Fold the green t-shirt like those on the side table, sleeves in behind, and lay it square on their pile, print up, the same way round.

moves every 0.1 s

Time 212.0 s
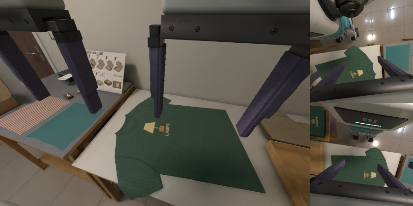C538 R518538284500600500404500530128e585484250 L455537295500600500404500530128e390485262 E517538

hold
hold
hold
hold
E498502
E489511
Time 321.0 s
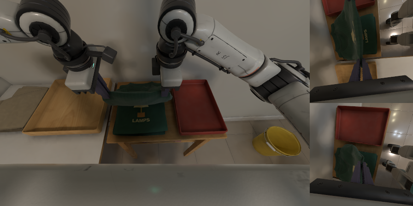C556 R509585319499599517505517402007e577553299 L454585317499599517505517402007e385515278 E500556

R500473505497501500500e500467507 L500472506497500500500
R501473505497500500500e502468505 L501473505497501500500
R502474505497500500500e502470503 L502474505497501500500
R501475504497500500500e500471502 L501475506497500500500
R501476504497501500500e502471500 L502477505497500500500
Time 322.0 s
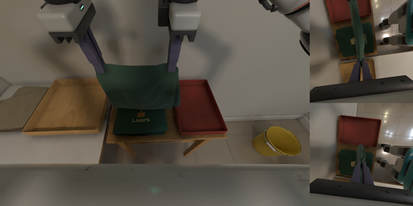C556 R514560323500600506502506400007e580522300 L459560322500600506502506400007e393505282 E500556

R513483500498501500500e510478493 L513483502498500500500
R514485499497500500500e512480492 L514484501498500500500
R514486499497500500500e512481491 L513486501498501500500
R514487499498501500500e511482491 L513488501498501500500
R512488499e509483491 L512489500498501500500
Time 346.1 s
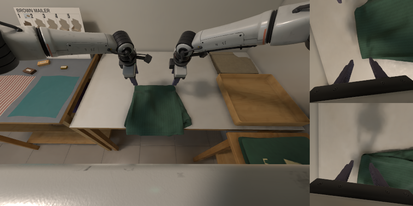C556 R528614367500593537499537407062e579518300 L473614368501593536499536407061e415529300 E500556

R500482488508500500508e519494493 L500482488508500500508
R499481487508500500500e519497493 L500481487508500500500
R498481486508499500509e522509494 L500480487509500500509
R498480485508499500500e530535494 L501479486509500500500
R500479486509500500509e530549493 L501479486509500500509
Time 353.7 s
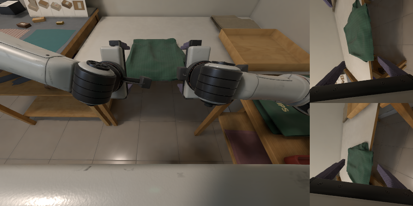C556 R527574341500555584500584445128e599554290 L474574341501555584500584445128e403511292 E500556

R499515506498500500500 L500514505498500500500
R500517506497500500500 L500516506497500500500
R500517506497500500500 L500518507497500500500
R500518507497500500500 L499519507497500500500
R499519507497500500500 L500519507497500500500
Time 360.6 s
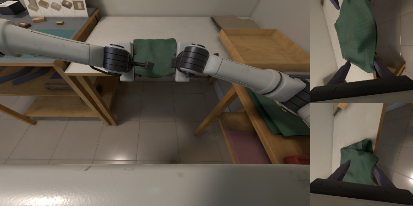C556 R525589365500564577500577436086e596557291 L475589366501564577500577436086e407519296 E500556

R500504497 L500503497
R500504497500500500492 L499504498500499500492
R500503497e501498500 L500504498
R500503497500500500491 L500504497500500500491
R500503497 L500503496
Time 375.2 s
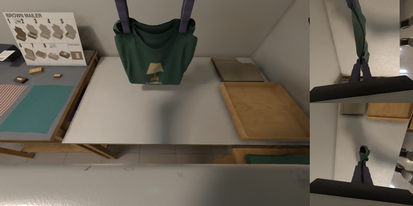C556 R525548362500598520500520402005e574512300 L475549362500598520499520402008e425499295 E500556

hold
hold
hold
hold
hold
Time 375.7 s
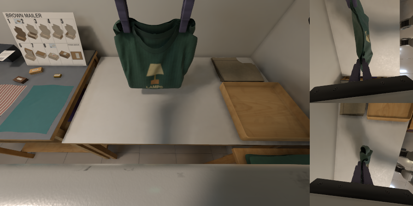C556 R525549362500598520500520402005e574512300 L475549362500598520500520402008e425499295 E500556

R496501505501500500500 L496501505501500500500
R491502510502500500500 L491502510502500500500
R488503512503500500500 L488503512503500500500
R488503513504500500500 L488504513504500500500
R488504513504500500500 L487504513504500500500
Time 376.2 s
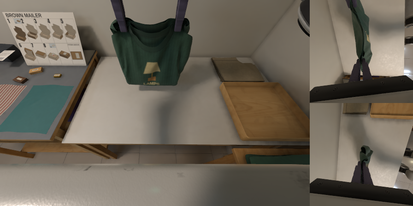C556 R521550367500597524500524403005e569513300 L471550367500597525499525403008e423501295 E500556

R487505513504500500500 L487504513504500500500
R486505513504500500500 L486505513504500500500
R486505512505500500500 L485506512505500500500
R485506512505500500500 L486506511505500500500
R486507511505500500500 L486506511505500500500
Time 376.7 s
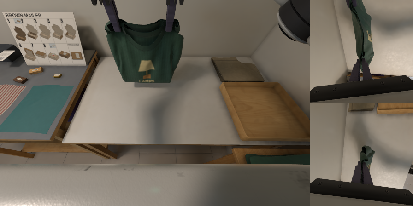C556 R513553374501595532499532405005e562514301 L463553374500595533499533405008e417503295 E500556

R487508510506500500500 L487508510505500500500
R488508509506499500500 L487509509506500500500
R488509507506499500500 L489509507506500500500
R490510506506500501500 L491510506506500500500
R494511505506500501500 L493511505506499500500
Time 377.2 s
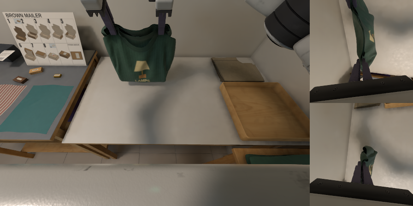C556 R506558379500591542500542409005e560517302 L457558379500590543499543410008e409506293 E500556

R496511504506500500500 L495511503506499500500
R498513500504500500500 L498512499
R499514495 L499514495
R500517490499500500500 L500516490499500500500
R500519485498500500500 L500519485498501500500
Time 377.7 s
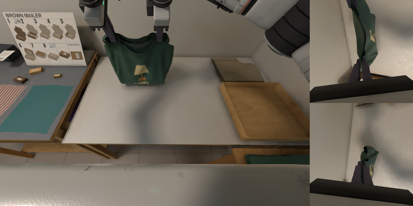C556 R505565378500588547500547412005e565522303 L455565378500588547500547412008e404509291 E500556

R500519481498500500500 L500520481498500500500
R500520479498500500500 L500520479498500500500
R501520480498500500500 L500520480498500500500
R501520481497500500500 L500520481497500500500e492501495
R500520482497500500500 L500520482e493502496
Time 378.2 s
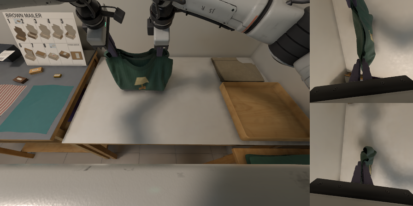C556 R505576368500590544500544410005e571527303 L455576368500590544500544410008e398511289 E500556

R500520482497500500500 L500519482498500500500
R500520482 L500520482497500500500
R500520483498500500500 L500520483497500500500
R500520483497500500500 L500520482497500500500
R500519482497500500500 L500520482497500500500
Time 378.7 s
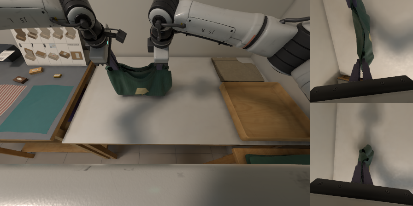C556 R505588357500592540500540408005e575533302 L455588357500592539500539408008e395515287 E500556

R500520481497500500500 L500520482497500500500
R500520482497500499500 L500520482
R500520482 L500519482498500500500
R500519482498500500500 L500519482497500500500
R501519482497500500500 L500520481
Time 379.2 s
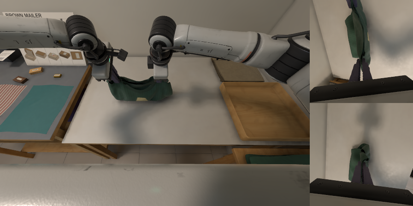C556 R505599347500593536500536407005e577538302 L455599347500594535500535406008e392519286 E500556

R500519482 L500519482498500500500
R499519482498500500500 L500519482e496504498
R500519482 L500519482498500500500e496503498
R501518482e504526495 L500518482
R500518482498500500500e502535493 L500518482499500500500
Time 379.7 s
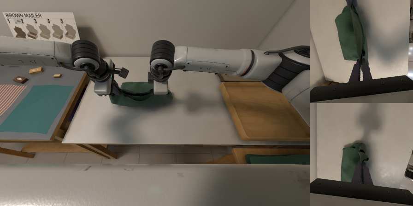C556 R505608338500594533500533406005e579547300 L455609338500595533500533405008e390522286 E500556

R500518482e500534492 L500518482499500500500
R499517483499500500500e500531491 L500517482498500500500
R500517483499500500500e500529490 L500516483
R500517483e500526490 L500517483499500500500
R500516483499500500500e499525489 L500516483499500500500
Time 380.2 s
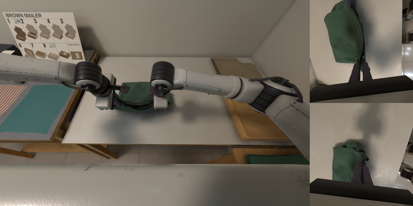C556 R505619328500595531500531405005e579563295 L455619327500595531500531405008e389526285 E500556

R500515484e499523489 L500515484
R500515484499500500500e499521489 L500515484499500500500
R500515484e499519489 L500515484
R500514485e499519488 L500514485
R500514485e499518488 L500513486
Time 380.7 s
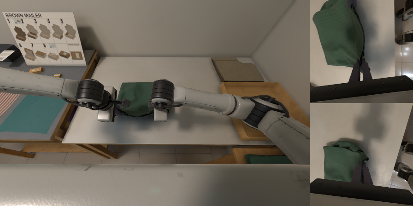C556 R505627319500595530500530405005e579575289 L455627319500595530500530405008e389531285 E500556

R500513486e499516489 L500512486
R500512486e499515489 L500512486
R500511487e499514489 L500512487
R500510488e499513489 L500510488
R500510489e499511490 L500510488
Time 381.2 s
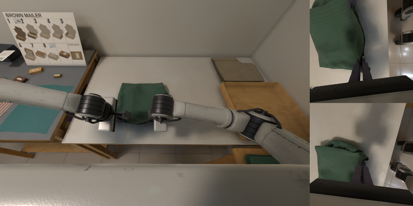C556 R505634312500595530500530405005e579584283 L455634312500596530500530404008e389535285 E500556

R500510489e500510491 L500509489
R500509489e500509491 L500509489
R500508490e500508491 L500508491
R500507491e500507492 L500507492
R500506493e500507494 L500506492
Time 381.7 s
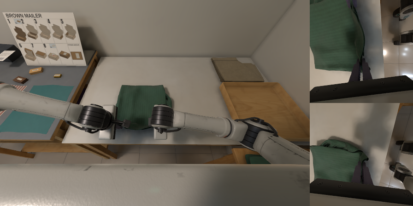C556 R505639306500595530500530405005e579589278 L455639306500596530500530404008e389539285 E500556

R500504496
hold
L500500500
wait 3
R500500499
L500501499
R501501499
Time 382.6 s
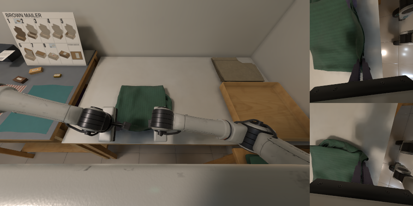C556 R505639305500595530500530405005e578589277 L455639305500596530500530404008e389540285 E500556

hold
hold
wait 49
R499500499498500500510 L500500499499500500500
R499500497498500500519 L500499498499500500516
R500499497 L500499497498500500500
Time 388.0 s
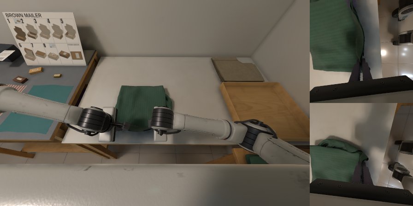C556 R505639304500596529500529404005e578589277 L455639304500596529500529404008e389540285 E500556

R500499496498500499532 L500499496498500500529
R500499496497500499500 L500498497498500500500
R500498496498500500525 L499498496498500500537
R500497496498500500500 L500497496
R500497495498500500500 L500496496499500500500
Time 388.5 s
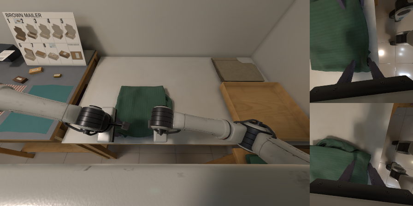C556 R505638302501597525500525403049e578590277 L455638302500597526500526403049e388539285 E500556

R500495494498500500500 L500495495497500500500
R500493493497500500500 L500494493496500500500
R499491494496500500500 L500491493497501500500
R500489495496500500500 L500489494497500500500
R500487496496500500500 L500487497496500500500
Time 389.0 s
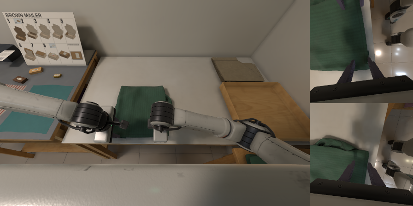C556 R505634299500598519500519402049e576589278 L455634299500598520500520402049e387536284 E500556

R500486498496500500500 L500486498495500500500
R500485500496500500500 L500485500496500500500
R500483501496500500500 L500484500496500500500
R500482501496500500500 L500482500495500500500
R500484501496500500500 L500483501496500500500e501487499
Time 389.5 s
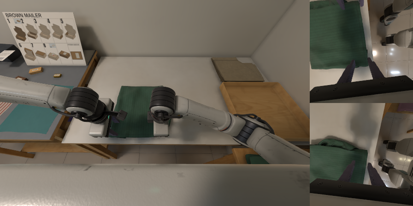C556 R505625299500599512500512401049e574587281 L455625299500599512500512401049e386530282 E500556

R500490501e497493506 L500490501498500500500e501490500
hold
L500500500
hold
hold
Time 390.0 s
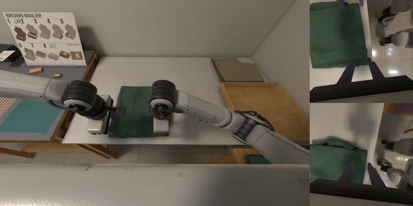C556 R505623299500600510500510400049e573585282 L455623299500599510500510401049e386527282 E500556

R500500500499497500500 L499500501500497500500
R501500499499494499500 L497499502499494500500
R502500500500492499500 L496499502499492500500
R502500500500490500500 L496499502500490499500
R502501500499489500500e508491506 L496498503500489499500
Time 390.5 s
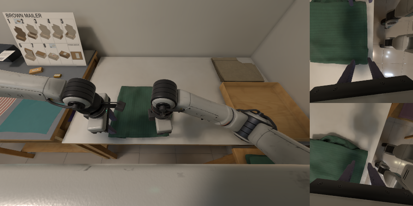C556 R506623299499600509514509401049e575584283 L453622300500600509514509401049e385528281 E500556

R502501499499488499500e510486510 L495498503499488500500
R502501500499487499500 L495498504499487500500
R503501500499486500500 L495498504500486499500
R503501499499486500500e509488506 L494498504500485499500
R503500499500485499500e510482510 L493498504499485499500
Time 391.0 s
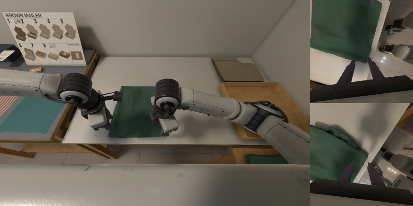C556 R507623298499600507539507408049e579578287 L450621302499600508539508408049e383528280 E500556

R503500500499484499500 L493498504499484500500
R503501500499483499500 L494498504499483500500
R503501500499483500500e508487505 L494498504499483499500
R503501499499483500500e509482507 L493498504499483499500
R503501499499483499500 L493498504499483499500
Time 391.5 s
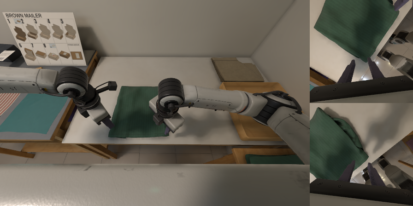C556 R509624298498600505567505426049e584570291 L447620304498600505567505426049e381528277 E500556

R504501499499483499500 L493498505499483499500
R504501500499483499500 L493497504499483500500
R503501500499483500500 L494497504499483500500
R503501499499483500500 L494498505500483499500e497497496
R504501499499483499500 L493498504500483499500
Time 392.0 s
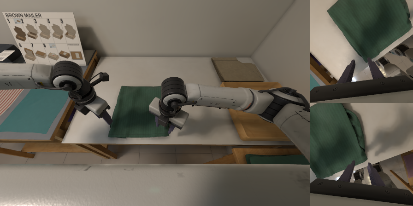C556 R511624298498600503587503451049e586567291 L443618307498600503587503451049e379528275 E500556

R503500500499484499500 L494497504499484499500
R503500500499485499500 L494498504499484499500
R503501500499485499500 L494499504499485500500
R503501499499486499500 L495498503499486500500
R503501499499487500500 L495498503499487499500
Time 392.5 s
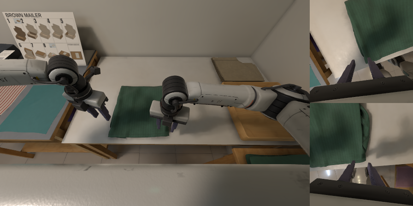C556 R512624298500600501597501476049e587565292 L440617308499600501597501476049e378528273 E500556

R503501500499488500500 L495498503500488499500
R502501500500489499500 L496499503500489500500
R502501500500490499500 L496499503499490500500
R502500500499491500500 L497499502499491500500
R502500500499493500500 L498499502500493500500
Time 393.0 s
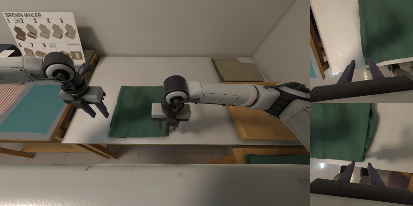C556 R514625298500600499600500498049e588563292 L438616310500600500600500498049e377528272 E500556

R501500500500496500500 L499499501
L499500500500499500500
L500500500
hold
R500501500
R500505500
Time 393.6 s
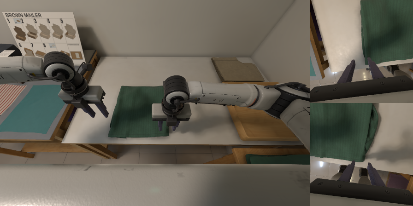C556 R514625298500600500600500500049e589563292 L438616310500600500600500500049e377528272 E500556

R500510500
R500513500
R500514500
R499515500
R499516500
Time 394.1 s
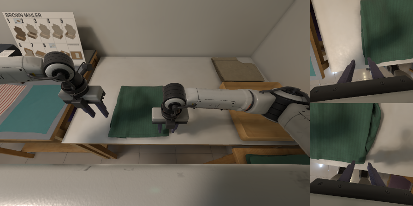C556 R514633298500600499600500500049e588566291 L438616310500600500600500500049e377528272 E500556

R500517500
R500517500
R500517500
R500516501
R500513500
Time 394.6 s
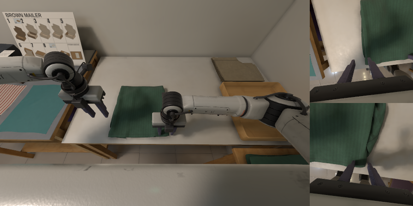C556 R514642298500600499600500500049e588570289 L438616310500600500600500500049e377528272 E500556

R500510500
R500509500
R501509500
R501506500500501499500
R501504500
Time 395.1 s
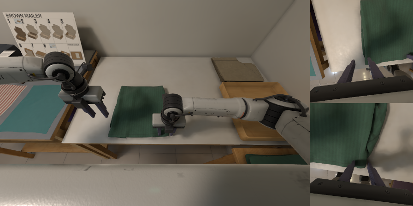C556 R513643298499600500600501500049e588571288 L438616310500600500600500500049e377528272 E500556

R501503500
R501502500
R501502500500500499500
hold
R501502500
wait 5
R500501500500500499496
hold
R499502500500500499492
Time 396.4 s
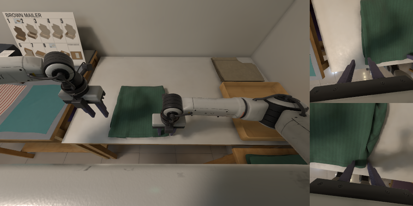C556 R513643298500600500600500500049e588571288 L438616310500600500600500500049e377528272 E500556

R498502500
R498502500500501499488
hold
R500502500500500500494
hold
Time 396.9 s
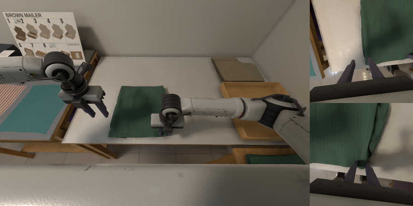C556 R512643298499600501600501500031e587571289 L438616310500600500600500500049e377528272 E500556

R500502500499500499497
R499502500
R499503500500500499495
hold
R500502500500500499496
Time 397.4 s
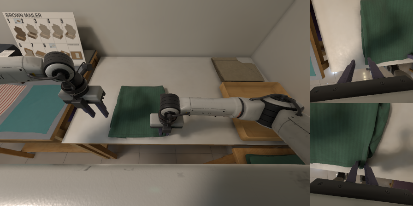C556 R511643298499600500600501500020e586571289 L438616310500600500600500500049e377528272 E500556

R499502500
R499503500500500499495
hold
R500502500499500499496
R499502500
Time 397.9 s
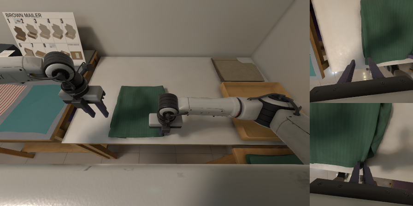C556 R510643298500600500600500500012e585571289 L438616310500600500600500500049e377528272 E500556

R499503500500500500497
hold
R499502499500501500497
hold
R498502500
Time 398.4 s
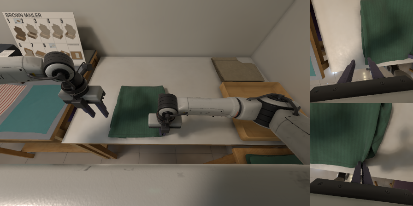C556 R510643298500600500600500499005e585571289 L438616310500600500600500500049e377528272 E500556

hold
R498503500
R499502499500500500490
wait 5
R500503499
hold
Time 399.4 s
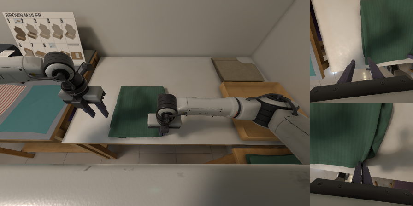C556 R509643298500600501600500499004e584572290 L438616310500600500600500500049e377528272 E500556

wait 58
R500498500
R500496500499499499500
R499494500
R499491501500499500500
R500488502500499500500
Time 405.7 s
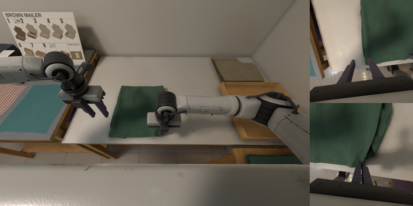C556 R509641298500600500600500500004e584570290 L438616310500600500600500500049e377528272 E500556

R501488503500499500500
R501487504500499500500
R501486505500499500500
R501484505499499500500
R502484505499498499500
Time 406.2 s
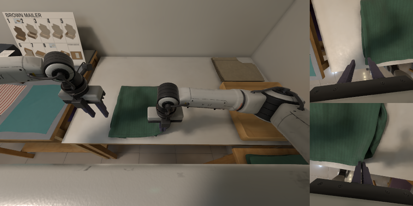C556 R510634300500600500600500502004e584567292 L438616310500600500600500500049e377528272 E500556

R502483507
R501482508500498500500
R502481508500497500500
R503480509500496500500
R504479510500495500500
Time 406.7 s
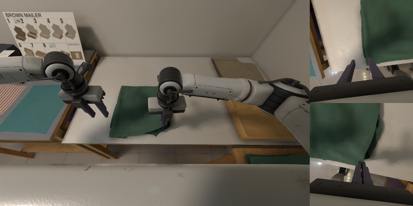C556 R511622305500600499600500508004e585561294 L438616310500600500600500500049e377528272 E500556

R505478512500494500500
R507476515500493499500
R508475517500493499500
R508475518500493500500
R509476518500493500500
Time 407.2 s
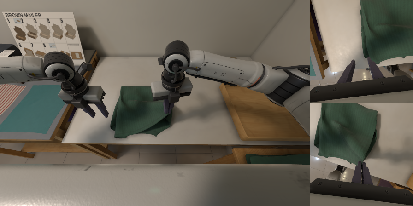C556 R514609313501600499598500520004e587553297 L438616310500600500600500500049e377528272 E500556

R510476519500493500500e505480503
R511477520500493500500e506474503
R511478520500493500500e505477502
R511480520500493500500e503485501
R511482520500492500500e504487500
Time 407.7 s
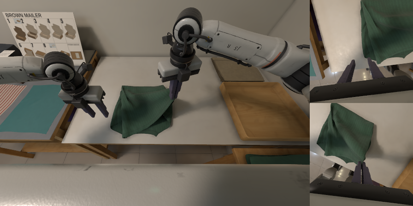C556 R520597324500600499594500533004e589542298 L438616310500600500600500500049e377528272 E500556

R511484519500491500500e503488500
R511485519501490500500
R512486520501490500500e502487500
R512487520500491500500e502483500
R512487519500491500500e502486500
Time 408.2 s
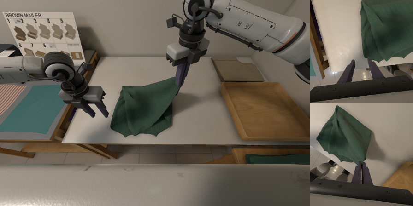C556 R527589334500600499587500549004e590535298 L438616310500600500600500500049e377528272 E500556

R512488518501491500500e500490500
R513490518501492500500
R513491518500492500500
R512491517500492500500
R510492515501493500500
